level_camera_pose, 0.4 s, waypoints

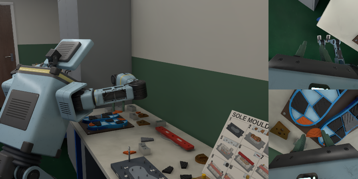R -111 503 1690, 1 100 0, -99 1 12, 54. L -577 459 1887, 1 100 0, 66 0 -75, 44. Base. Camera 584, 0 21 98, 100 1 0
R472626673501600500401501512054 L356615722501600500566500425044 B500500500

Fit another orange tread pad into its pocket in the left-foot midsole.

R443626670499600500421500561048
